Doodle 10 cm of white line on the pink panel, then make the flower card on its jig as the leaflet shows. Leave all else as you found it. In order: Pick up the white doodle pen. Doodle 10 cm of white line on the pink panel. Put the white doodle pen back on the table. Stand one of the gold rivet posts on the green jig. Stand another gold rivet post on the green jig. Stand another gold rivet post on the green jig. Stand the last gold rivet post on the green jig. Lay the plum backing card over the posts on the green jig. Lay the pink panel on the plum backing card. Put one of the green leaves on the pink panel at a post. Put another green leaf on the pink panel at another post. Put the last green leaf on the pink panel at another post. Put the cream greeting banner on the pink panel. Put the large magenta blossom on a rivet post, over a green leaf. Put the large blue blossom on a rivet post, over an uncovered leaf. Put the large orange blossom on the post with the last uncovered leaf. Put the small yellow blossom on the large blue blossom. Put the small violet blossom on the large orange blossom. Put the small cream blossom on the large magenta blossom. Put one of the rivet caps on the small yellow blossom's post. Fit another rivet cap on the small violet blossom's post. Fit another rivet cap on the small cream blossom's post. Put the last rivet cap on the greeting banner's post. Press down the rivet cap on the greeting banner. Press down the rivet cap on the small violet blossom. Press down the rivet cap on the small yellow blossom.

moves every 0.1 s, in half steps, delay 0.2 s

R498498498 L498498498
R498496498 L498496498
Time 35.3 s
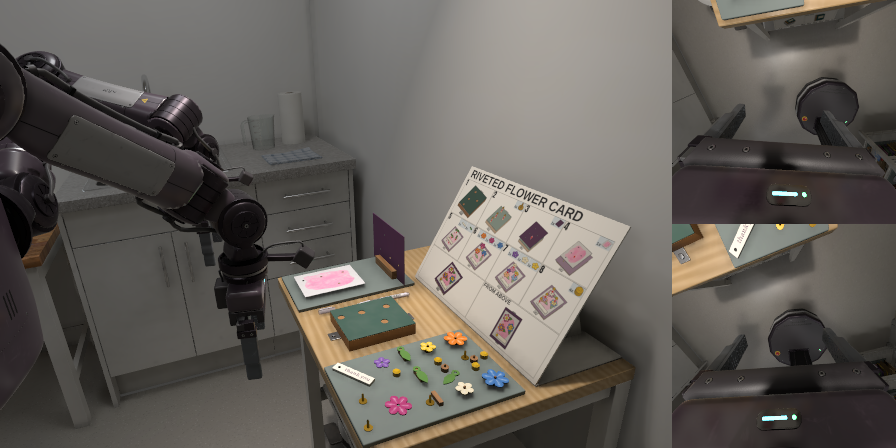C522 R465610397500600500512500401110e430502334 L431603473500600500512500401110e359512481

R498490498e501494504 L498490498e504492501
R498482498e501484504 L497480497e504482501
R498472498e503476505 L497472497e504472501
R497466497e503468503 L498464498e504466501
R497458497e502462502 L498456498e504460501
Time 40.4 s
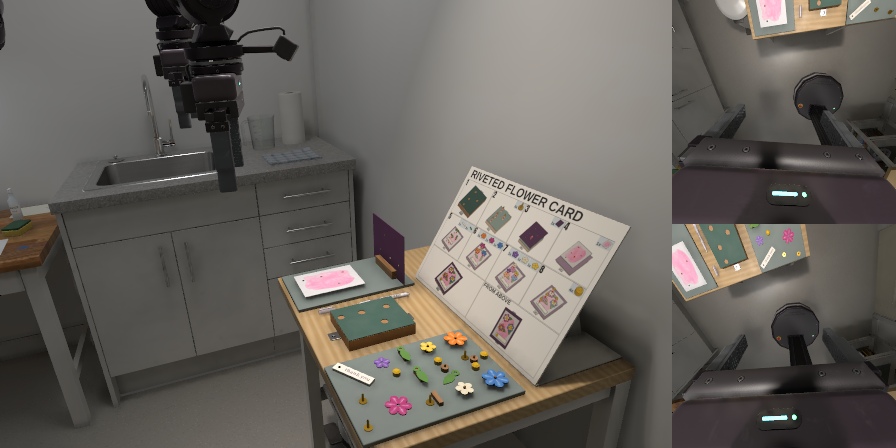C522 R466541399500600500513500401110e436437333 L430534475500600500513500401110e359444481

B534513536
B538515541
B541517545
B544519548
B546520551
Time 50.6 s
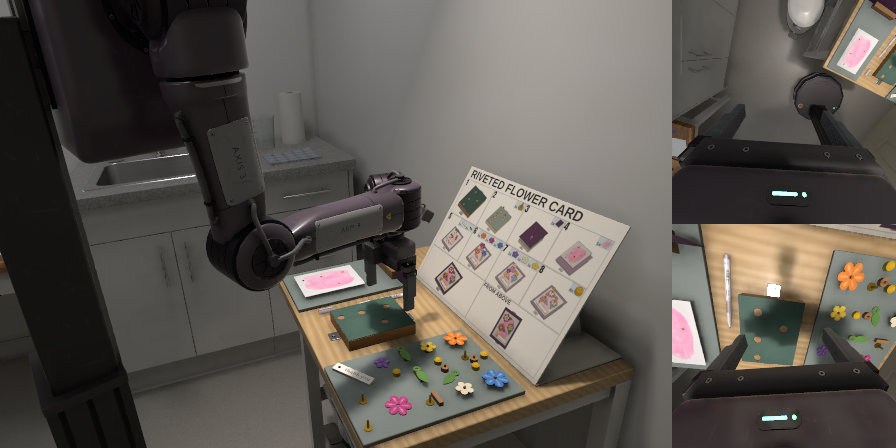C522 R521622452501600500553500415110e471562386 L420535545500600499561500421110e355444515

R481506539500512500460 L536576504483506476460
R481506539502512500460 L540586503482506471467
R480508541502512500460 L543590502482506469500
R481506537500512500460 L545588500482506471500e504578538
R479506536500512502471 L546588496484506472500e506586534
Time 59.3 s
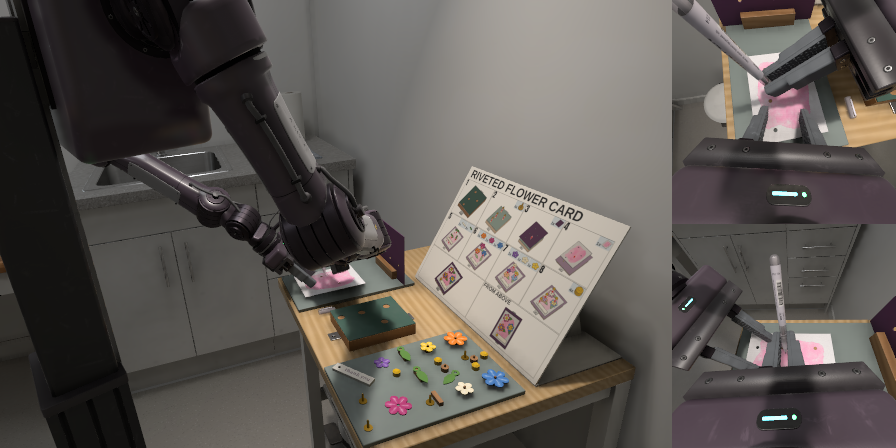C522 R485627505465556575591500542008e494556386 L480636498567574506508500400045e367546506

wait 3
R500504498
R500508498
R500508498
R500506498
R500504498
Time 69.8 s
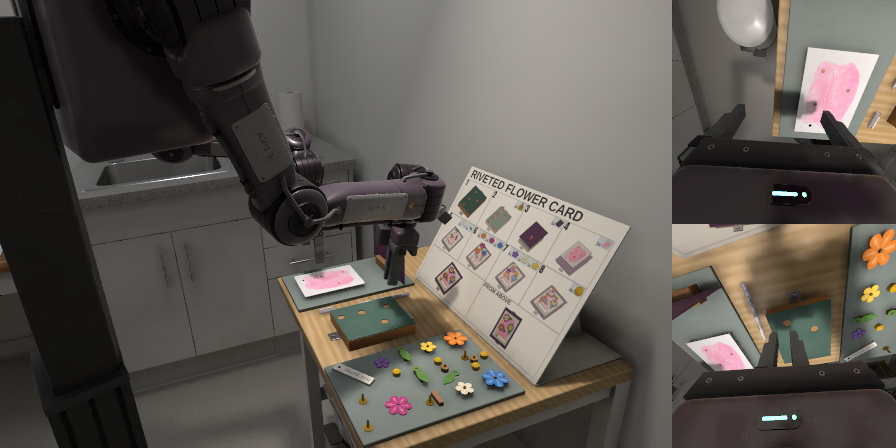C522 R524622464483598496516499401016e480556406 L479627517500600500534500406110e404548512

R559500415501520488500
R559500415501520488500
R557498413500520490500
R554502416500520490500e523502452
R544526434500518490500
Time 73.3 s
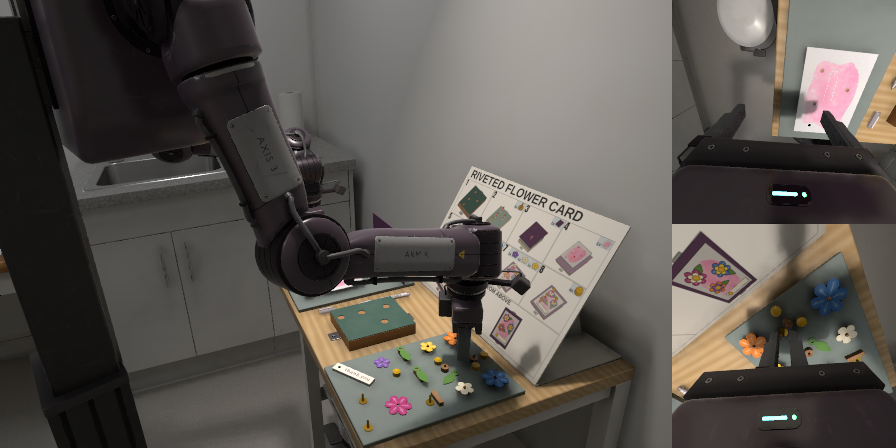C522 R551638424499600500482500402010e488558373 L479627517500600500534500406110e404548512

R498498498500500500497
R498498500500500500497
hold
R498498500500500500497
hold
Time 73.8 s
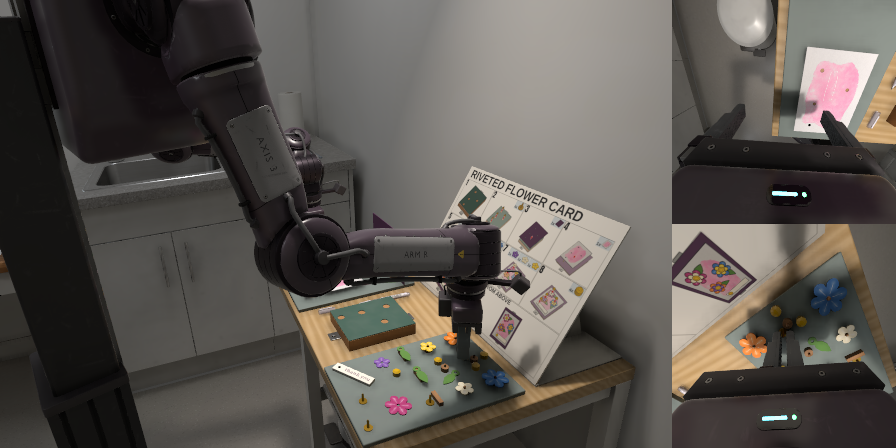C522 R551638424500600500482500402004e488558373 L479627517500600500534500406110e404548512

hold
hold
hold
R498482500500500500504
R493464503500498500500
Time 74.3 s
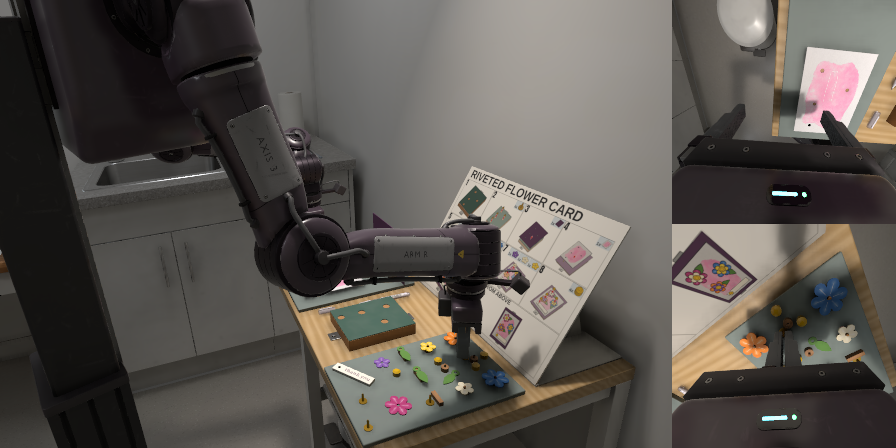C522 R551638424500600500482500402003e488558373 L479627517500600500534500406110e404548512

R469464520500488500500
R444472538500478500500
R429482551498470500500
R422490554500466500500
R422494556500466500500e488502509
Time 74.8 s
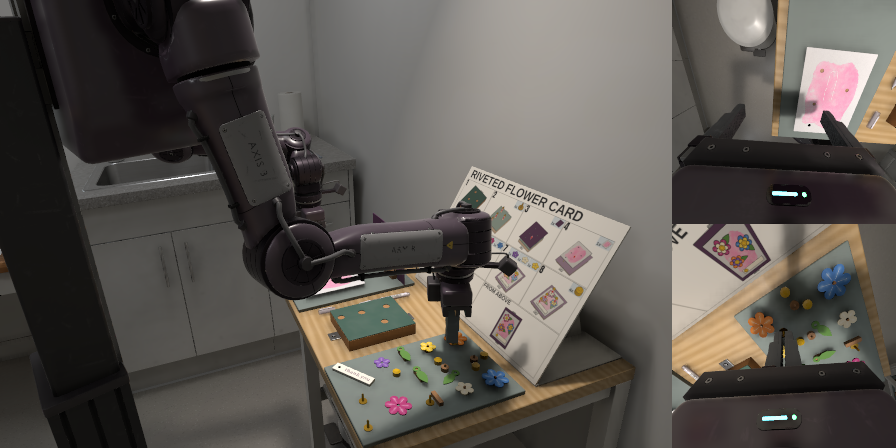C522 R545631429500600500491500400003e482560376 L479627517500600500534500406110e404548512

R422496556500468502500e493502513
R426496553500468502500
R434498548502470500500
R452508532502480500500
R472516516500490500500
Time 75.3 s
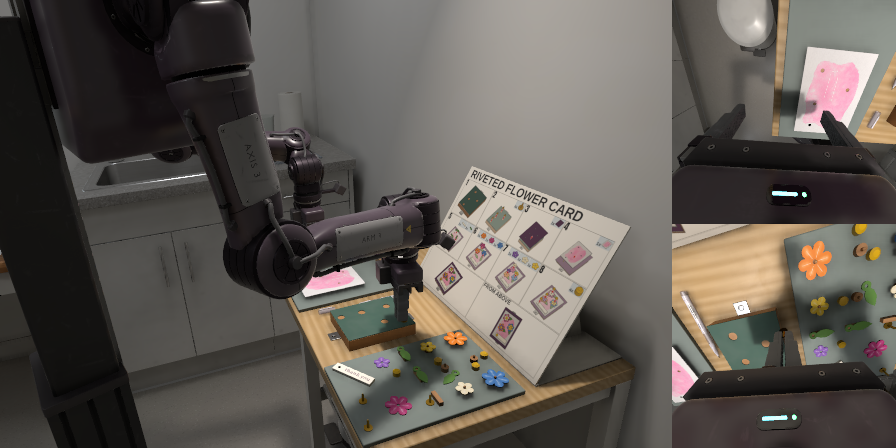C522 R524629445500600499523499403003e477561378 L479627517500600500534500406110e404548512

R488512506
hold
hold
hold
hold
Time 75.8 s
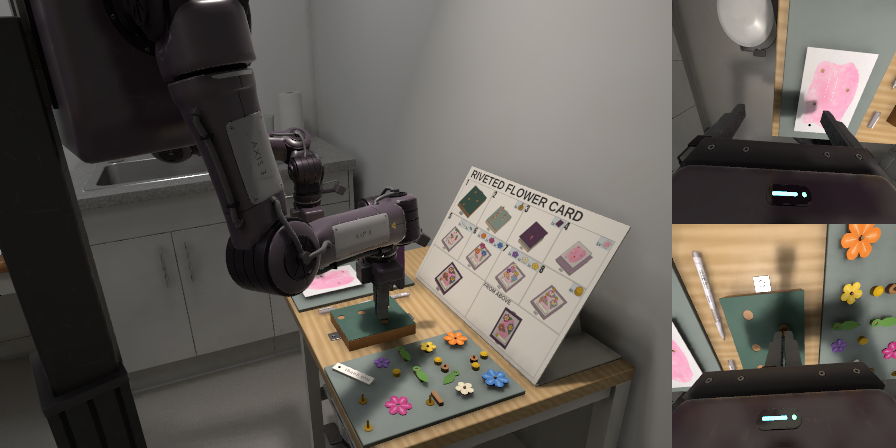C522 R517632450500600500533500406003e478561378 L479627517500600500534500406110e404548512

hold
hold
R500504498500498500500
R500510498
R500510498
R500508498502500500500
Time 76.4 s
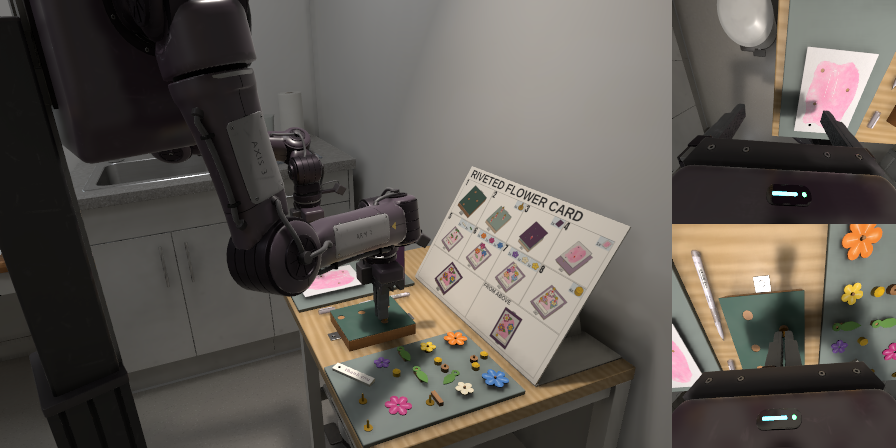C522 R517633450500600500534500406003e479561378 L479627517500600500534500406110e404548512

hold
hold
hold
R498500500500500500511
hold
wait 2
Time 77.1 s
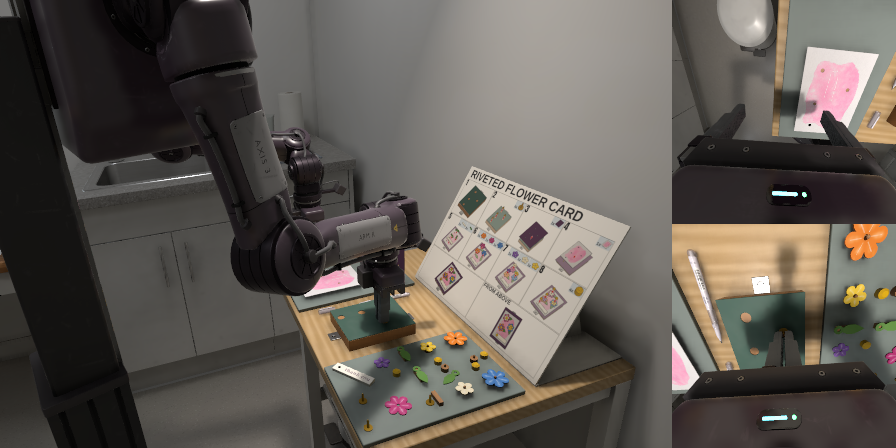C522 R517634450500600500534500406003e480560377 L479627517500600500534500406110e404548512

hold
hold
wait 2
R499476496
R497458487500498500500
R486468452500492500500
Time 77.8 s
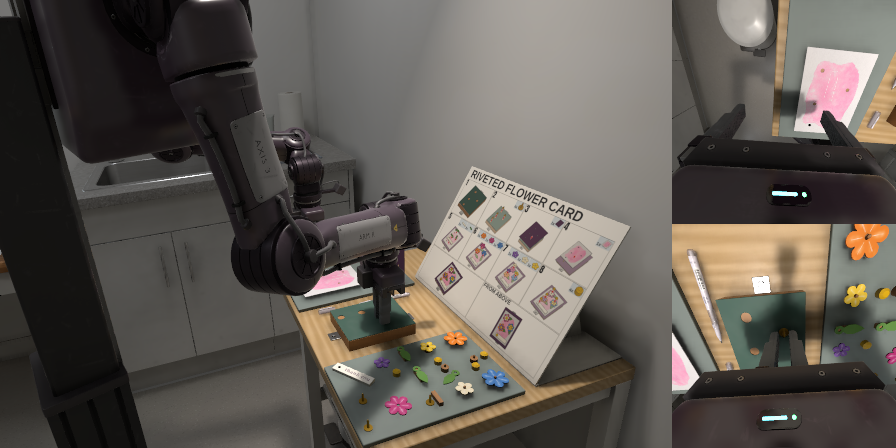C522 R517634450500600500534500406014e480560377 L479627517500600500534500406110e404548512

R478486415500488500500
R477498396500486500500e452496434
R478504390498484500500e463488422
R478506390498484500500e477480413
R478506392500484500500
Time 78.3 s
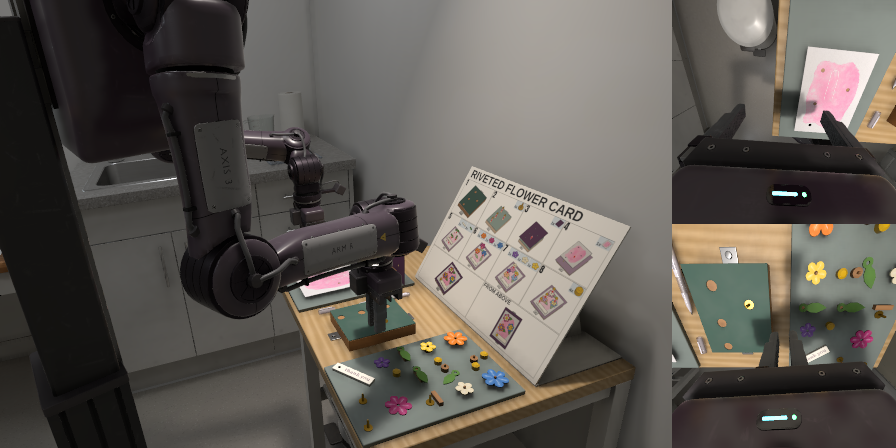C522 R513628431500600501543501410014e467561368 L479627517500600500534500406110e404548512

R477508396500484500500
R479508403500486500500
R484516429500490500500
R489522458500494500500
R494514482
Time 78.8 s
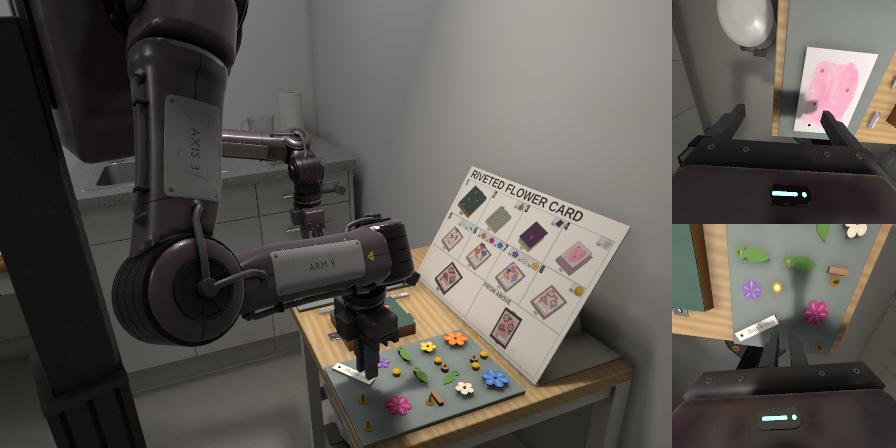C522 R507630403500600500555500417014e463551340 L479627517500600500534500406110e404548512

hold
hold
hold
hold
hold
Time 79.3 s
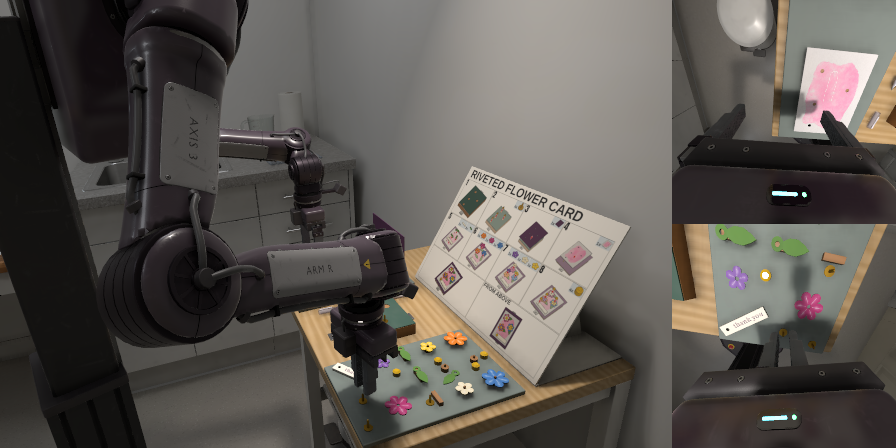C522 R506633400500600500557500418014e464546334 L479627517500600500534500406110e404548512

hold
R498512502
R498522502
R498522500
R498518498
R498510498
R498502500500500500500
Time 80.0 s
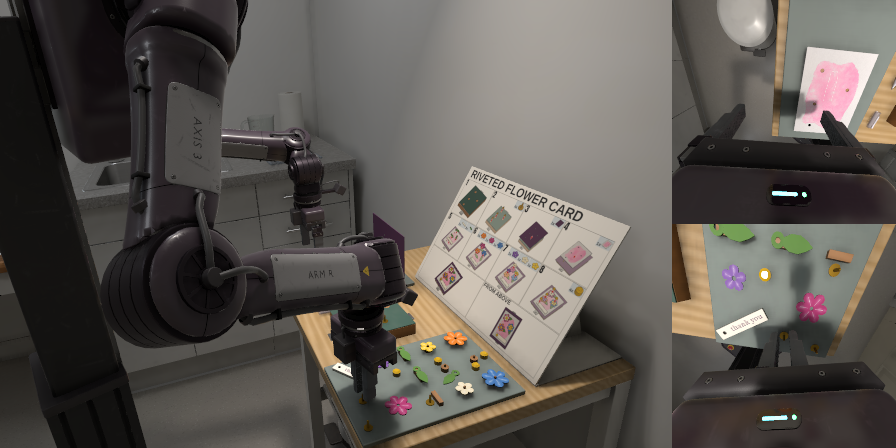C522 R506637400500600500557500418014e466546334 L479627517500600500534500406110e404548512

hold
R498498500500500500495
hold
R498500500500500500495
hold
hold
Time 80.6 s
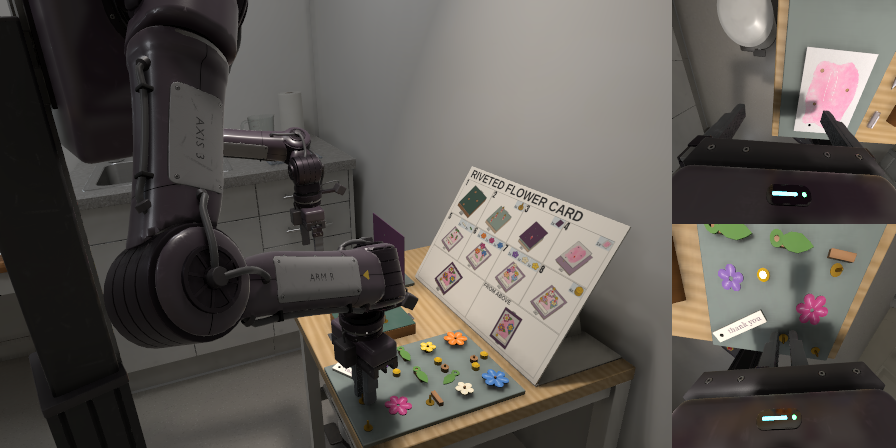C522 R506638400500600500557500418014e466546334 L479627517500600500534500406110e404548512

R498498500500500500497
hold
R498500500500500500497
hold
hold
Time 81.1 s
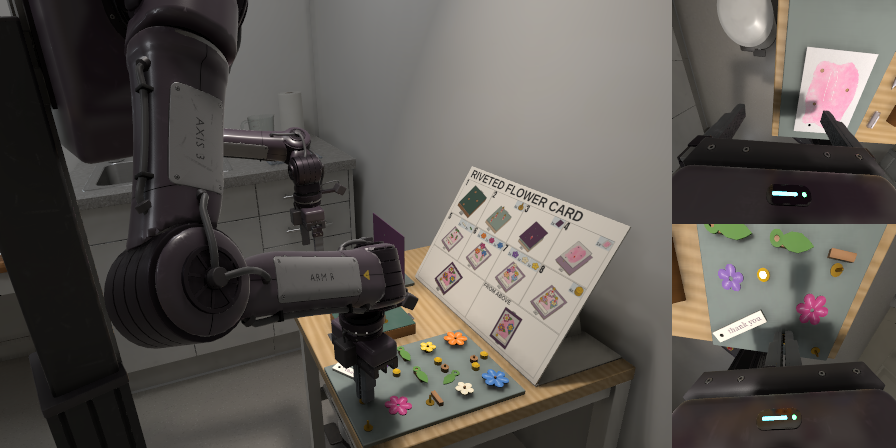C522 R506638400500600500557500418003e466546334 L479627517500600500534500406110e404548512

R498498500500500500504
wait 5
R498480502
R496462509
R492466537500502500500
R486476569500504500500
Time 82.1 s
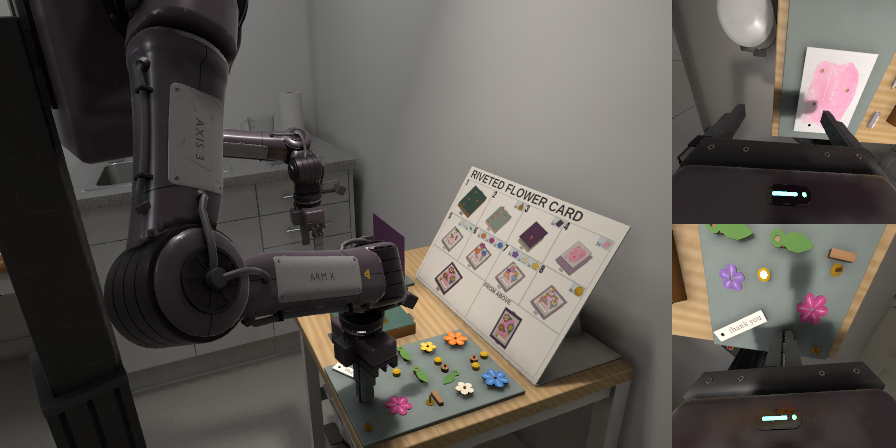C522 R506636400500600500557500418003e465547334 L479627517500600500534500406110e404548512

R484486589498504500500
R483492599500504500500
R483494601500504500500
R482496596500504500500
R482496596500504498500
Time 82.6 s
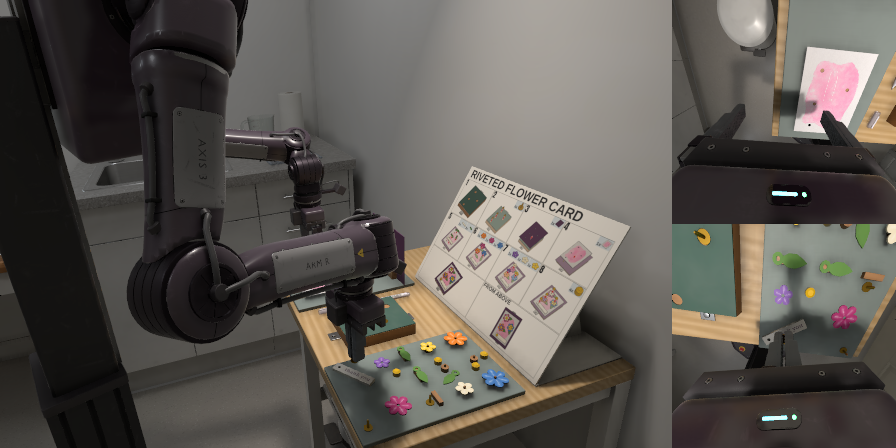C522 R503630419500600500554500416003e463556350 L479627517500600500534500406110e404548512

R482496596500504498500
R483496593502504500500
R485498585502504500500
R488508561
R493516531
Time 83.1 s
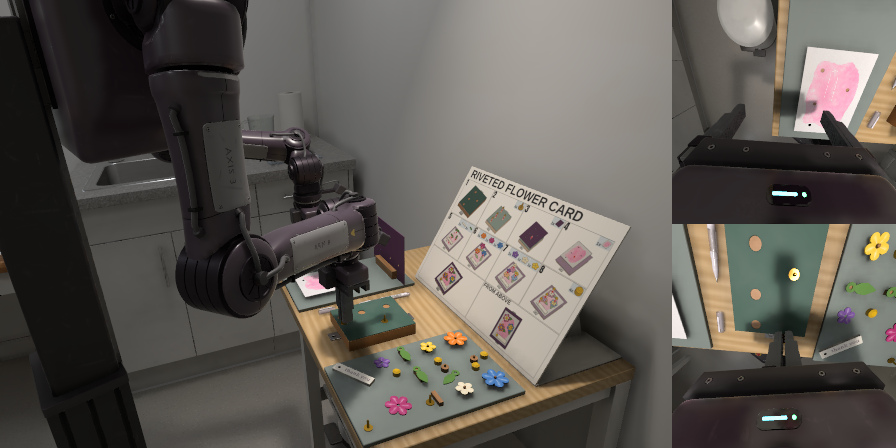C522 R498630447500600499551500414003e467561370 L479627517500600500534500406110e404548512

R498512510502502500500
hold
hold
hold
hold
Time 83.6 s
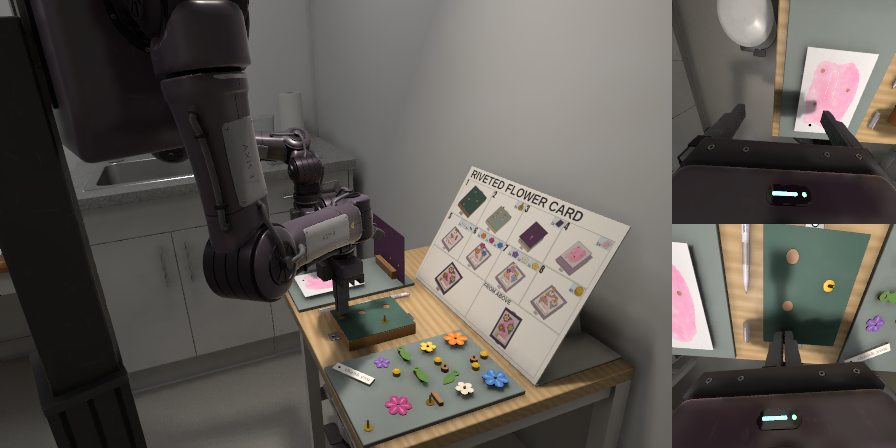C522 R497632456500600500549500413003e472562376 L479627517500600500534500406110e404548512

hold
hold
hold
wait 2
R498504500
R498510498
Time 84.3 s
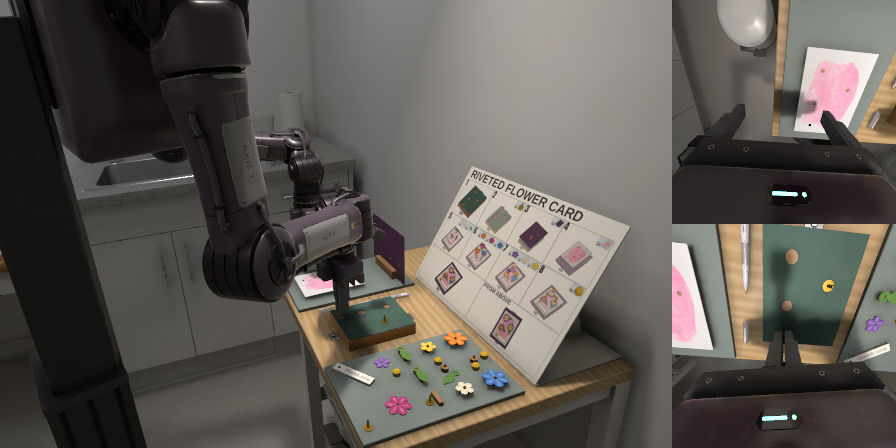C522 R497632456500600500549500413003e472562376 L479627517500600500534500406110e404548512

R500510498
R500508498
hold
hold
R498500498500500500511
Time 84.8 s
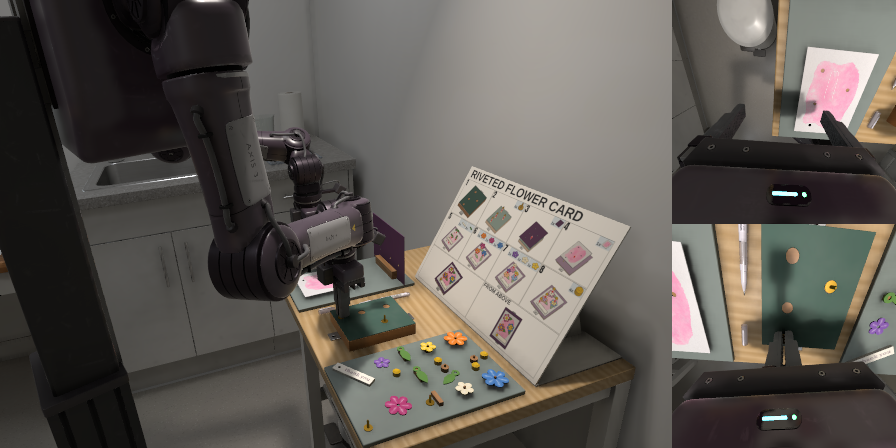C522 R497634456500600500549500413003e473562376 L479627517500600500534500406110e404548512

hold
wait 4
R498498500
hold
hold
hold
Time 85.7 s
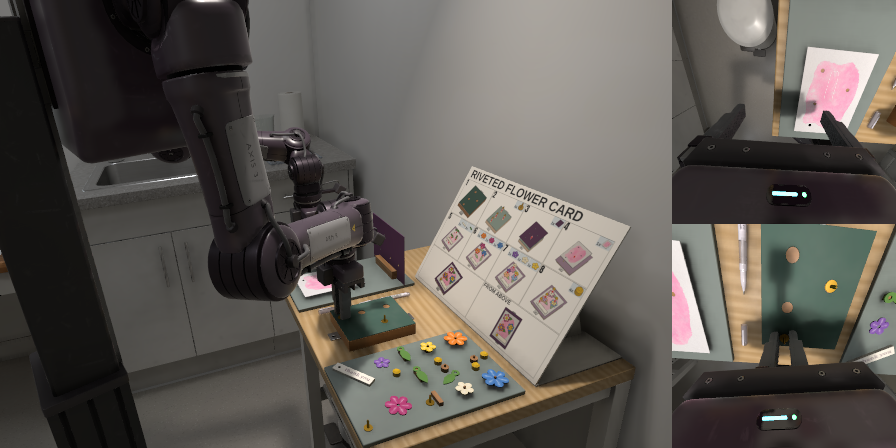C522 R497635456500600500549500413014e474562376 L479627517500600500534500406110e404548512

R500478498
R501460488
R504468454500498498500
R510484420500496498500
R515494401500496500500e472494444
R516500395500496502500e477488441
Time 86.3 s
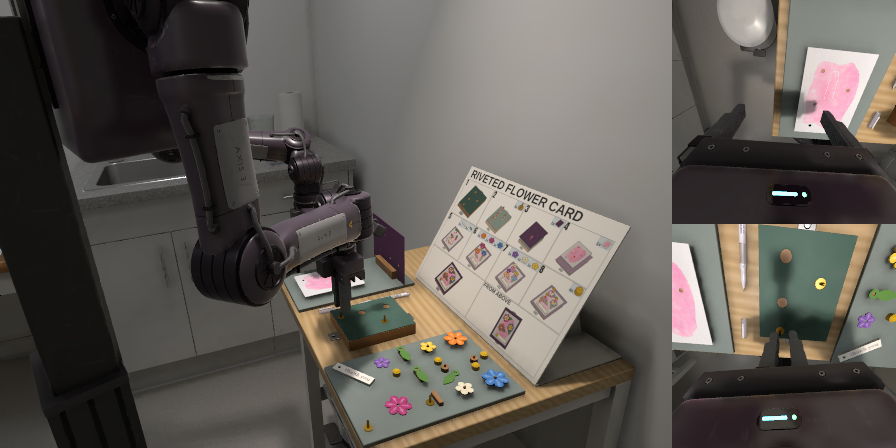C522 R498629452500600500550500413014e468562373 L479627517500600500534500406110e404548512

R515504397e480484436
R515506397498496500500e487480433
R515504397e491476430
R515502397500496500500
R514504396500496500500
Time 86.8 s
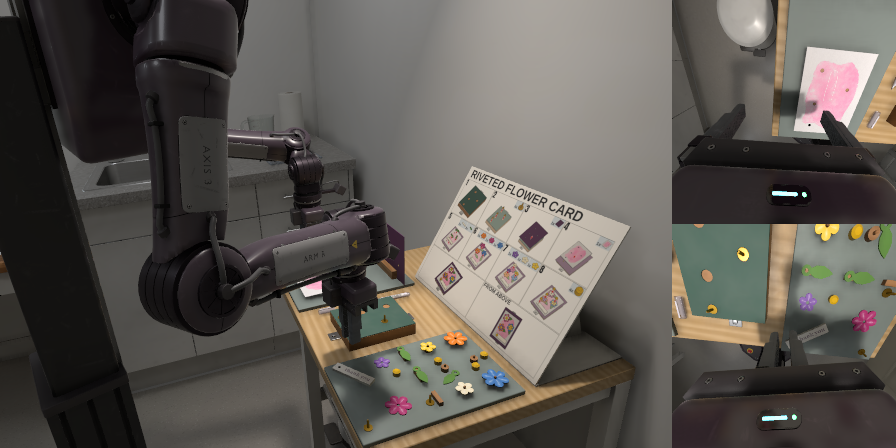C522 R502629424500600500553500415014e461558354 L479627517500600500534500406110e404548512

R514504396500496500500
R515504401
R515506409500498500500
R509514434
R502520464
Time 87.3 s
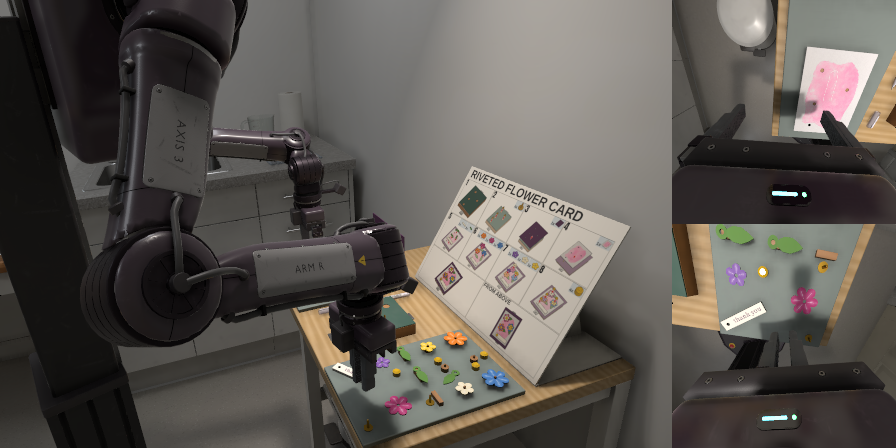C522 R506630396500600500556500417014e460545333 L479627517500600500534500406110e404548512

R500514484
R499504496
hold
hold
hold
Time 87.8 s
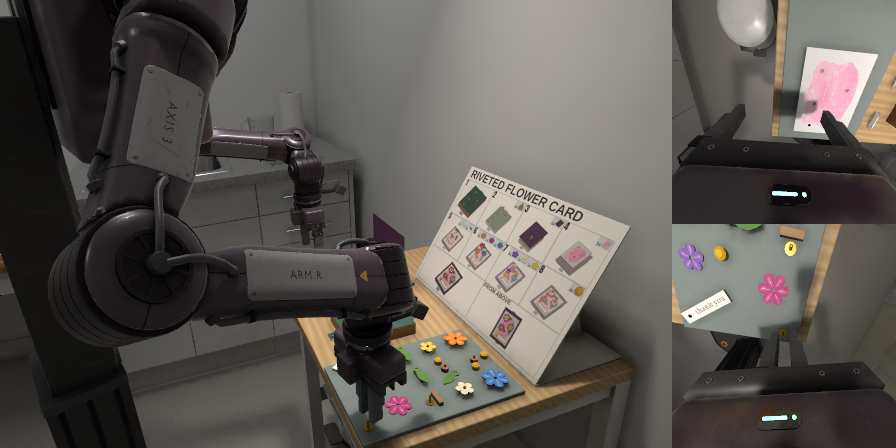C522 R507633386500600500556500417014e460540327 L479627517500600500534500406110e404548512

R498498500500498500500
hold
hold
R498510502
R496522501
R496522501
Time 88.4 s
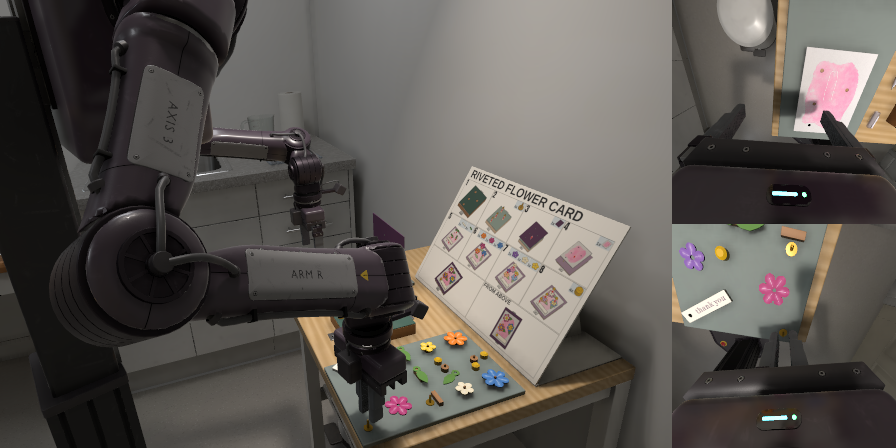C522 R507633386500600500557500418014e461540327 L479627517500600500534500406110e404548512

R498518500
hold
hold
hold
R496500499498500498495
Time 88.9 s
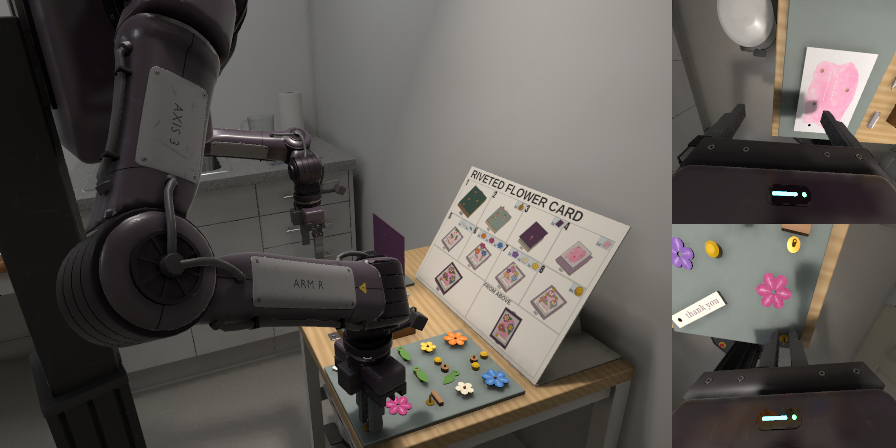C522 R507638386500600500557500418014e462541327 L479627517500600500534500406110e404548512

hold
R498498500500500500495
hold
R498500500500500500496
R498500500500500500497
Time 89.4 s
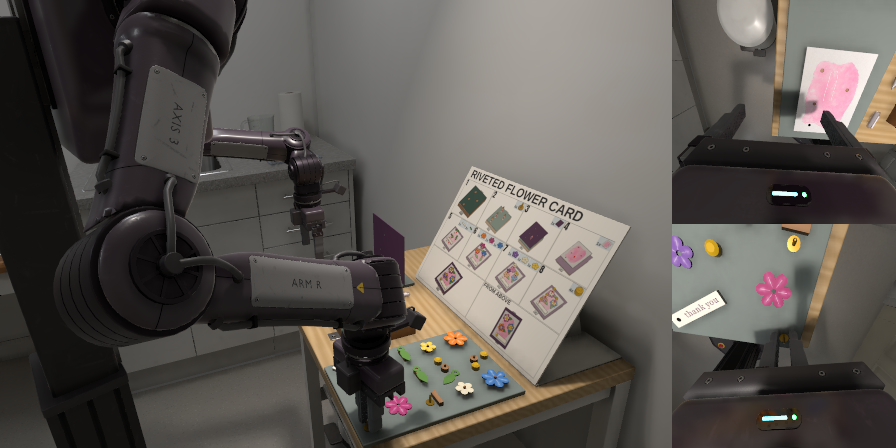C522 R507638386501600499557499418012e462540327 L479627517500600500534500406110e404548512

hold
hold
hold
R498498500500500500497
hold
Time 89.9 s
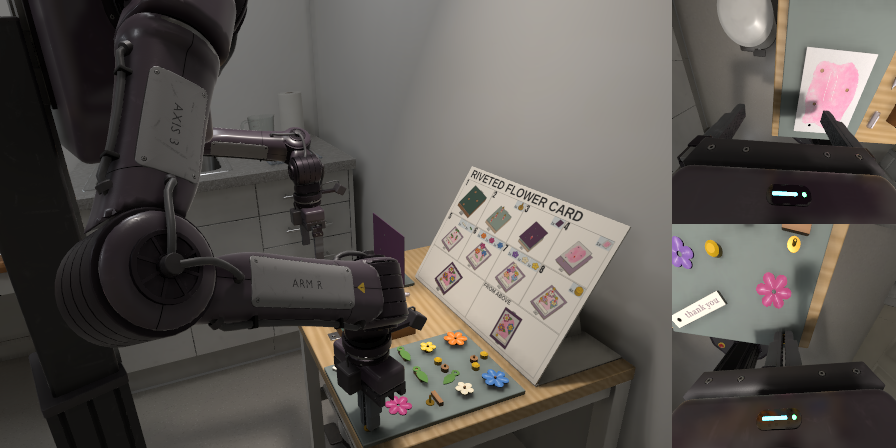C522 R507638386500600500557499418003e462540327 L479627517500600500534500406110e404548512

hold
R498478502500500500504
R497460512
R496466544500502500500
R498478580500504500500
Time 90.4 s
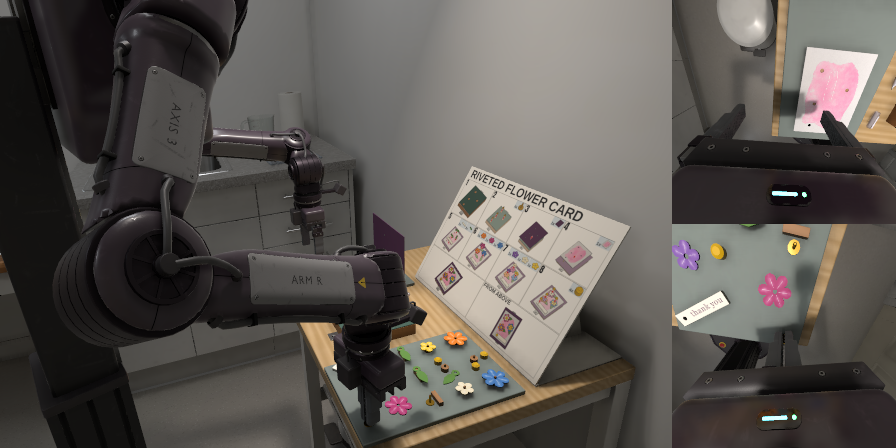C522 R507635387500600500557500418003e461540327 L479627517500600500534500406110e404548512

R499488602500504500500
R500494609500504500500
R498496606
R497496604500502500500
R497496604500504500500
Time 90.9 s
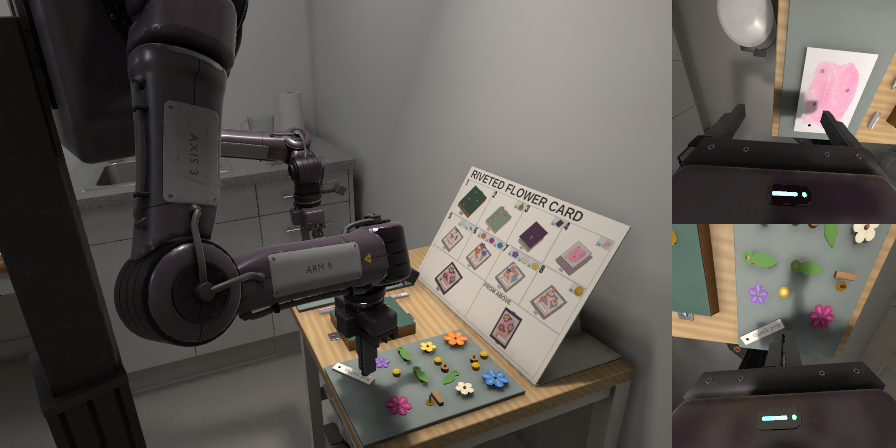C522 R507630411500600500554500416003e462553344 L479627517500600500534500406110e404548512

R498496606500504500500
R498496606500504498500
R498496606502504498500
R499496602502504500500
R499498594
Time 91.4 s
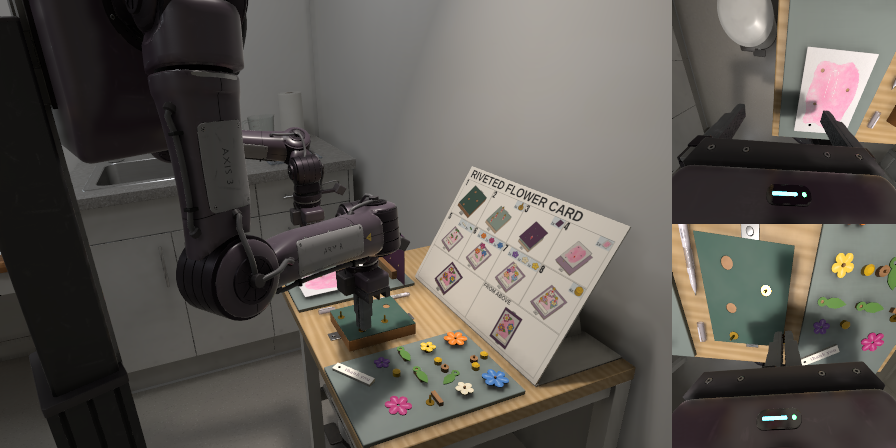C522 R507630441500600499552499414003e467561367 L479627517500600500534500406110e404548512

R499508567
R500516537502502498500
R499512514
hold
R499500496500500500500
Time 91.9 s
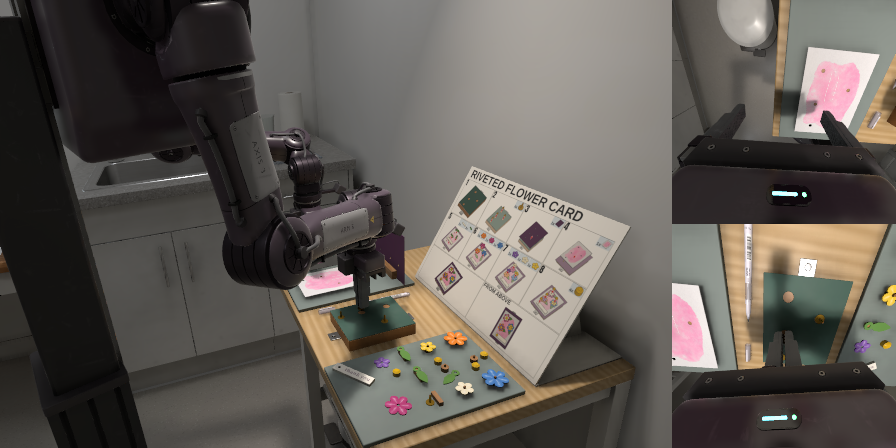C522 R508632461500600500550499413003e476561382 L479627517500600500534500406110e404548512

hold
hold
hold
R500498498
hold
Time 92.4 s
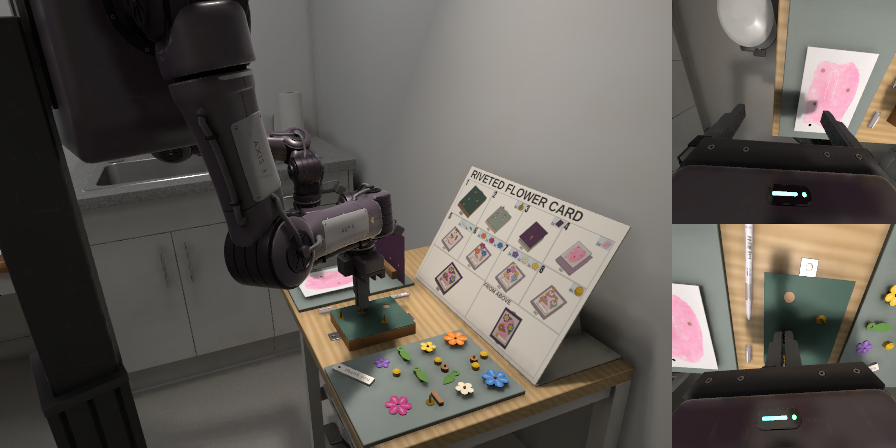C522 R508632460500600500550500413003e477561382 L479627517500600500534500406110e404548512

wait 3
R499504496
R501508496
R501508496
R498506498
R498504498
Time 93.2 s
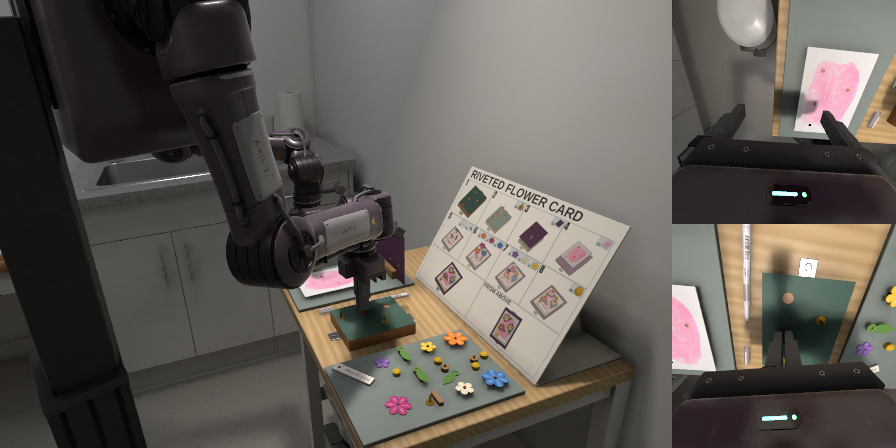C522 R508633460501600500550499413003e478561382 L479627517500600500534500406110e404548512

hold
hold
R498500498500500500511
hold
hold
hold
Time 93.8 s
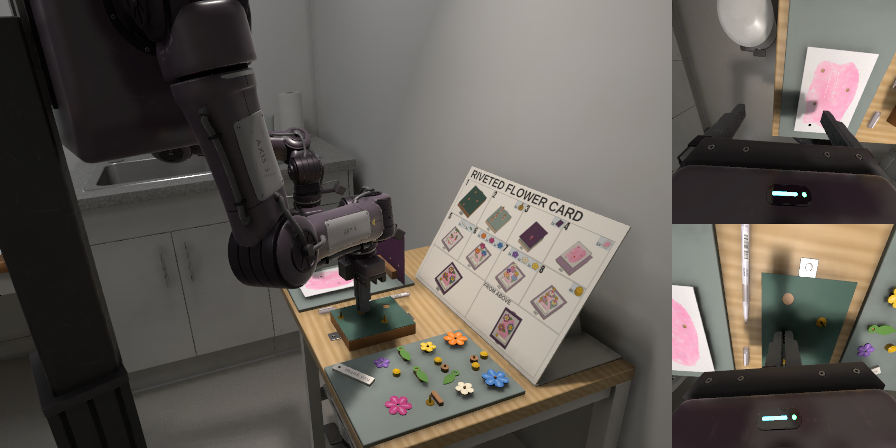C522 R508634460501600500550500413003e478561382 L479627517500600500534500406110e404548512

hold
hold
R498480498
R502462492
R512466464
R526478432500498500500e477504476
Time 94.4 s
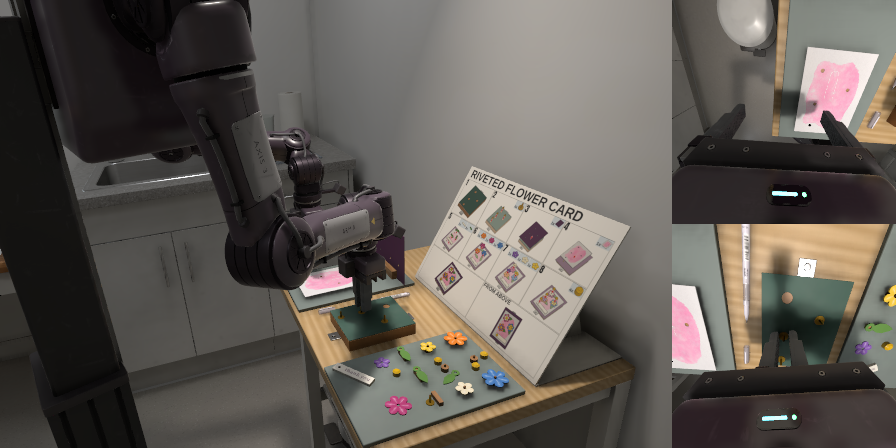C522 R508632460500600500550500413014e477561382 L479627517500600500534500406110e404548512

R534490413500496500500
R538498406500496500500
R538502406500496500500
R538502408500496500500
R536502408500496500500
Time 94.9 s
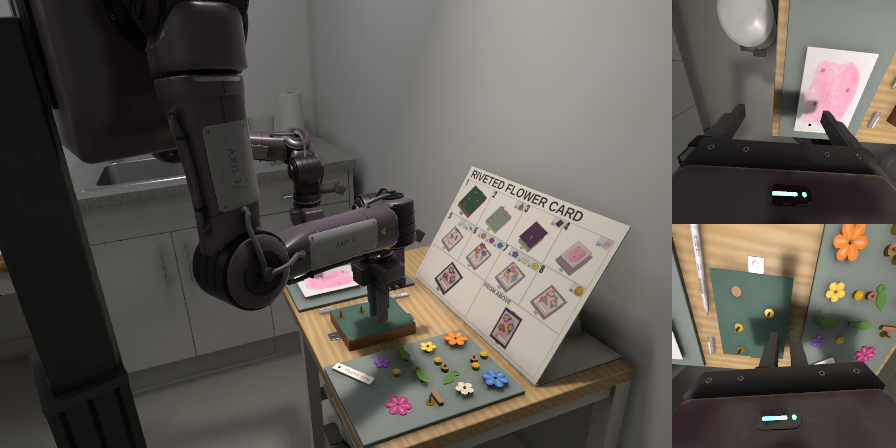C522 R516628439500600500552500414014e469562374 L479627517500600500534500406110e404548512

R536502408498496500500e482496479
R538502406e474498490
R535502410500498500500e475498494
R535502412500496500500e487498493
R533504419e495498493
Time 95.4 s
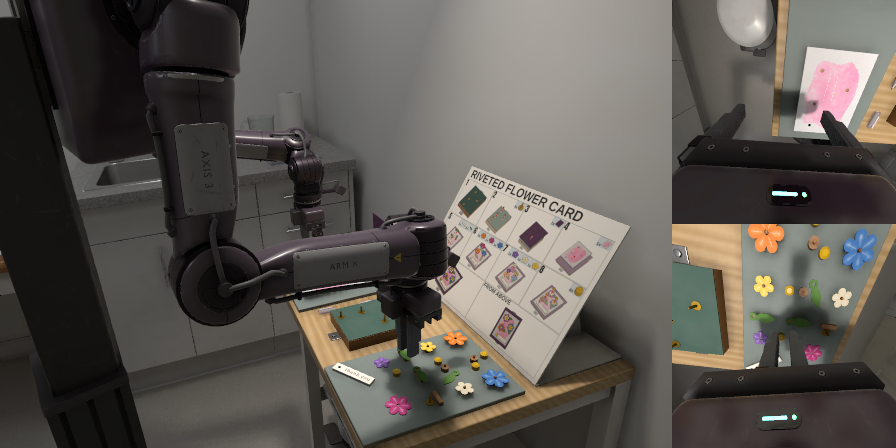C522 R526628413500600500555500416014e463561366 L479627517500600500534500406110e404548512

R522512441498498500500e504496482
R512518468
R505512487
hold
hold
